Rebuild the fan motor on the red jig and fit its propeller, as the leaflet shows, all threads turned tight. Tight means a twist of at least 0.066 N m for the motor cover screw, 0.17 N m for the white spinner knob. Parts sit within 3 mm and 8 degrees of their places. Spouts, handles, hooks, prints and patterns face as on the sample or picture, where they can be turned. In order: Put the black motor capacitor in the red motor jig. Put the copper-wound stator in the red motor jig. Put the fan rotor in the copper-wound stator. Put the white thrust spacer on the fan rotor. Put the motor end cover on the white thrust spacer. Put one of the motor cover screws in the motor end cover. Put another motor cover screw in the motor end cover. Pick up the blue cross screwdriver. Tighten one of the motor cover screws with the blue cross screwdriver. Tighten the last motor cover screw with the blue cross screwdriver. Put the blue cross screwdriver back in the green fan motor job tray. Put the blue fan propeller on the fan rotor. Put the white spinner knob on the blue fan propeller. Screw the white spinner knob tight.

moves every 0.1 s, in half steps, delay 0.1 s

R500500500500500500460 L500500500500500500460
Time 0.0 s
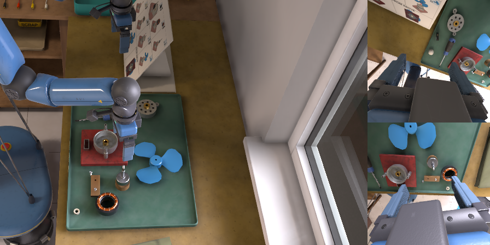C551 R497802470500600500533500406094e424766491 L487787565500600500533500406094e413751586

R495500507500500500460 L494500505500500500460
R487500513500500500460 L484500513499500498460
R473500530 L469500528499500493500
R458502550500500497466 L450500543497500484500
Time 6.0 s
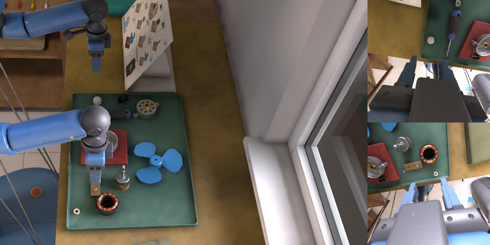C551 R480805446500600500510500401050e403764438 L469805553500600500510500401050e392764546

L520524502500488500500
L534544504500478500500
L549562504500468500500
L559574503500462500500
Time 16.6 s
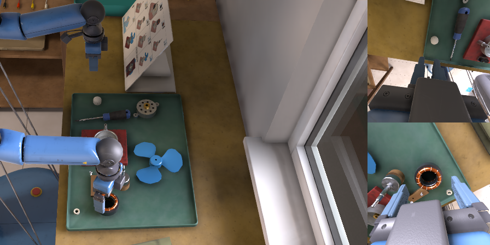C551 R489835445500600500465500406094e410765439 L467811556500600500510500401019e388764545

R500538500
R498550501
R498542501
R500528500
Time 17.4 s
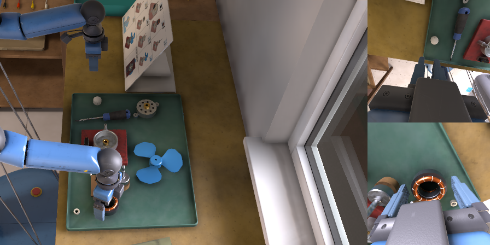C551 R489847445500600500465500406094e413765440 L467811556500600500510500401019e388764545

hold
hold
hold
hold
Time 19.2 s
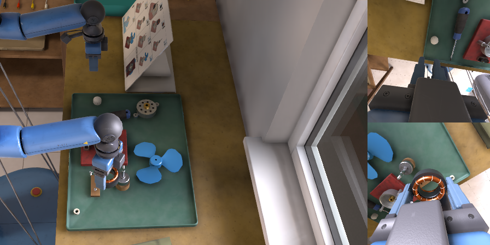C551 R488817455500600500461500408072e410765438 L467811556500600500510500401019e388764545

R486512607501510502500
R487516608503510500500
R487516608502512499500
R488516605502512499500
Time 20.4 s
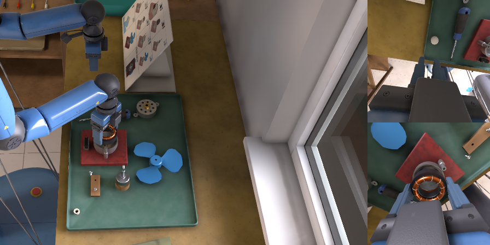C551 R482830500500600500447500415072e423765447 L467811556500600500510500401019e388764544

R500504503
R500512503
R500514500500502500500
R500516500
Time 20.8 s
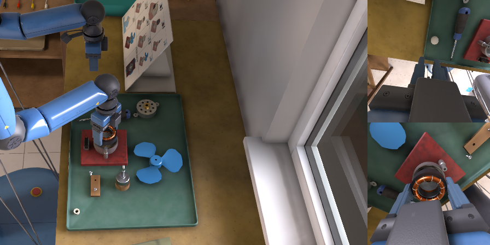C551 R482832500500600500447500415072e424765447 L467811557500600500510500401019e388764544

R500516500
R500512500
R500510500
R498508501
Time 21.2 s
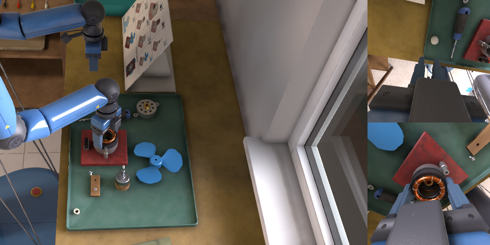C551 R483836500500600500446500416072e424765447 L467811556500600500510500401019e388764544

hold
R499502498
hold
hold
R500498500
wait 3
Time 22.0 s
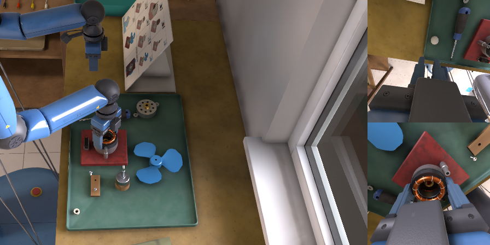C551 R483837501500600500446500416072e424765448 L466811556500600500510500401019e388764544

hold
hold
hold
hold
R500500500500500500510
R500500500500500500509
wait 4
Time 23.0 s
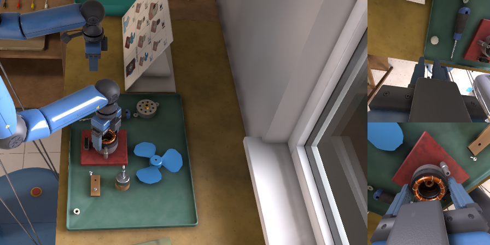C551 R483837501500600500446500416081e424764448 L466811557500600500510500401019e388764544

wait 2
R499492498
R500480497
R501458494
R506442488
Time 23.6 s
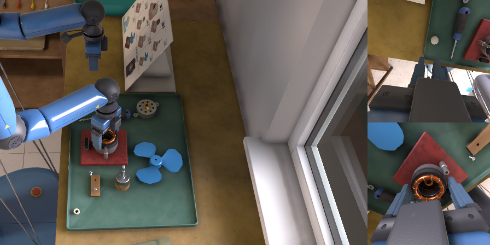C551 R483835500500600500446500416081e424765447 L466811557500600500510500401019e388764544

R518446465
R529456438
R535468423
R540474419
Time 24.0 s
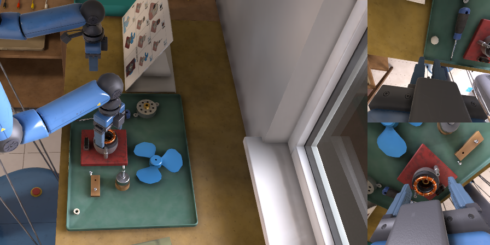C551 R486823493500600501446500416081e422765445 L466811557500600500510500401019e388764544

R541476418
R540478419
R535482428
R531488439
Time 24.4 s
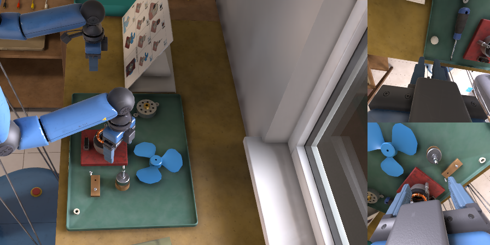C551 R495818474500600501446501416081e422765442 L466811556500600500510500401019e388764544

R518502465
R506514488
R500512497
R500504500499500498500
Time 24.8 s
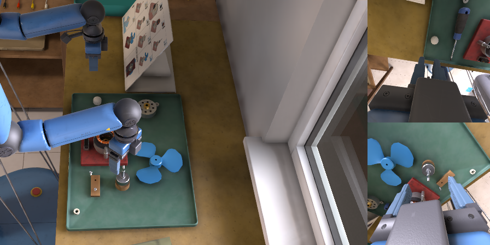C551 R499818466500600501446500416081e423765442 L466811556500600500510500401019e388764544

hold
hold
R500510503500500500460
R500524503500500500460
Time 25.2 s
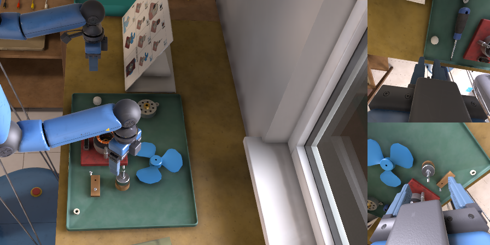C551 R499818466500600500446500416081e423765442 L466811557500600500510500401019e388764544

R501538502500500500460
R500548500
R500552500500500500460
R500548500500500500470
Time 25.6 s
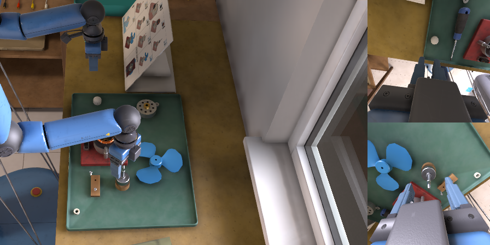C551 R499826466500600500446500416061e423765442 L466811556500600500510500401019e388764544

R500536500
R500524500
hold
hold
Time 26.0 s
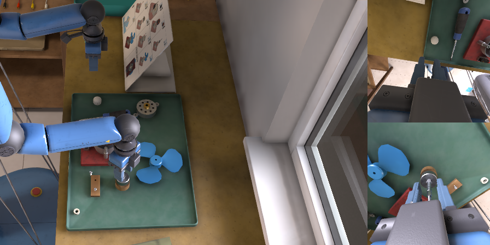C551 R499835466500600500446500416031e424765442 L466811556500600500510500401019e388764544

hold
hold
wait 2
R500500500500500500469
hold
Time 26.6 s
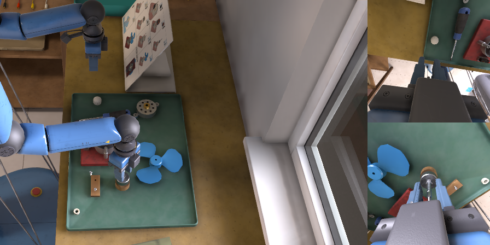C551 R499835466500600500446500416031e424765442 L466811556500600500510500401019e388764544

hold
hold
hold
hold
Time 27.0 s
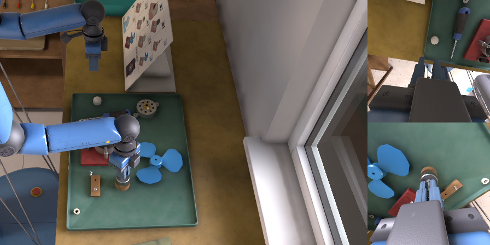C551 R499835466500600500446500416009e424765442 L466811556500600500510500401019e388764544

R500494500
R500484500
R498464504500498500500
R492442512500496500500
R484434531500490500500
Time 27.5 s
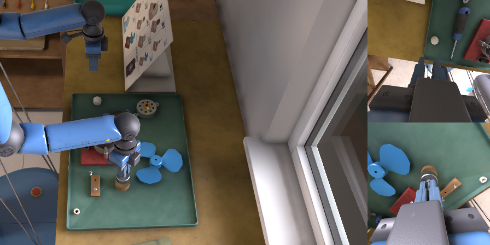C551 R499832467500600500447500415009e423765442 L467811556500600500510500401019e388764544

R471444560500478500500
R464454576500470500500
R461458578500468500500
R460458581500470500500
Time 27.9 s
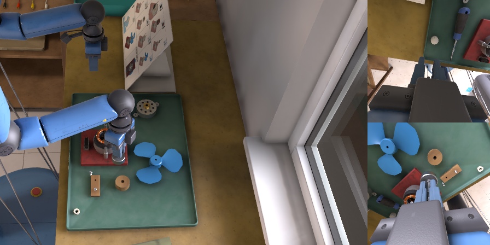C551 R494819478500600500460500408009e422765443 L466811556500600500510500401019e388764544

R460458581501470502500
R464470573501472502500
R471492560500478500500
R480512539500484500500
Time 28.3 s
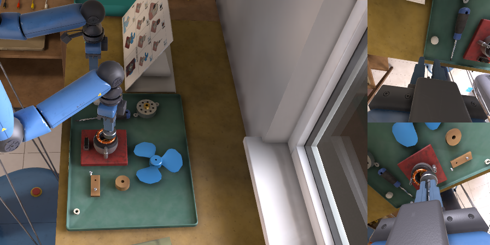C551 R485811495500600500481500402009e423765446 L466811557500600500510500401019e388764545

R493520516
R500518503
hold
R500500500
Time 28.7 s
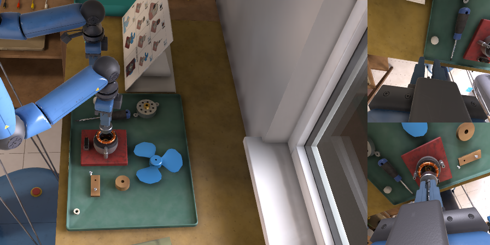C551 R482815500500600500488500401009e423765447 L466811557500600500510500401019e388764545

hold
hold
R498508501
R498518501
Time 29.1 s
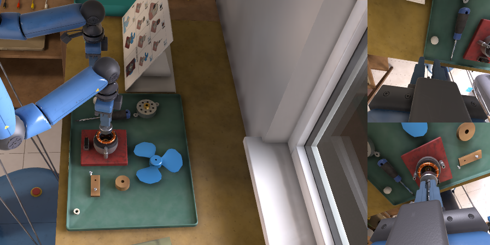C551 R483815500500600500488500401009e423765447 L466811557500600500510500401019e388764544

R500528500
R500532500
R500534500
R500534500
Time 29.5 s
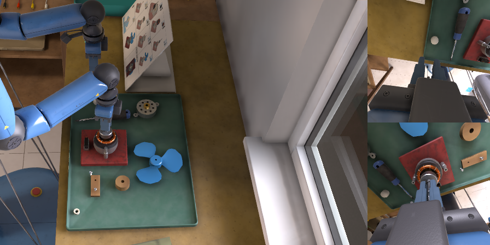C551 R482822501500600500488500401009e423765447 L467811556500600500510500401019e388764544

R500530500
R500522500
R500516500
R499512498
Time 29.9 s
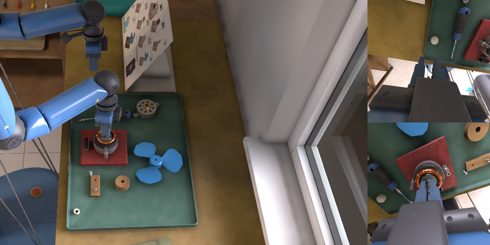C551 R483829501500600500488500401009e423765447 L466811557500600500510500401019e388764544

R499506498
hold
hold
R500498500
hold
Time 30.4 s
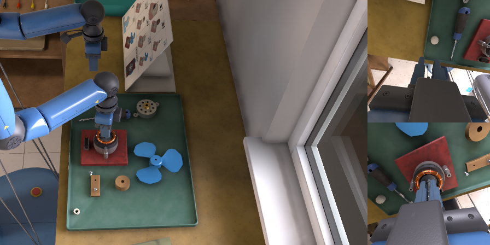C551 R482830501500600500488500401009e423765447 L466811556500600500510500401019e388764544

hold
hold
R500500500500500500510
R500500500500500500509
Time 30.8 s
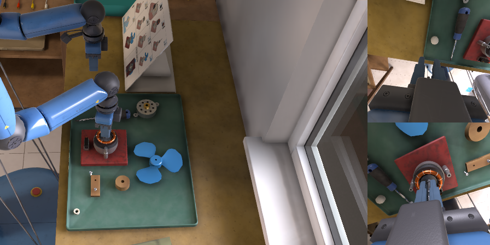C551 R483830501500600500488500401009e423765447 L466811556500600500510500401019e388764544

hold
hold
hold
hold
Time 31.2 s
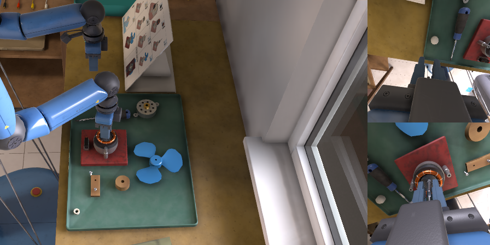C551 R483830501500600500488500401018e424765447 L466811556500600500510500401019e388764544

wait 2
R500488500500500500522
R500474500
R497450500
R497428497
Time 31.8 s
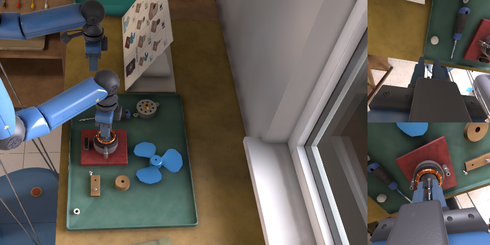C551 R483827501500600500488500401018e423765447 L466811556500600500510500401019e388764544

R496418483
R491426464
R482468437
R477514418
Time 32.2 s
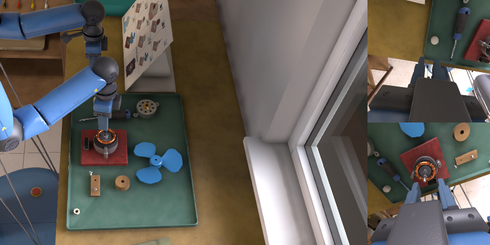C551 R481810497501600500488500401040e422765445 L466811557500600500510500401019e388764544

R475538409
R475544409500498500500
R478546412
R478548415
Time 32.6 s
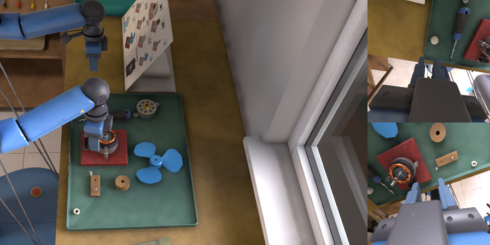C551 R476816478500600500489500401040e409765435 L466811556500600500510500401019e388764544

R476548414
R476548414
R478548412
R478546412
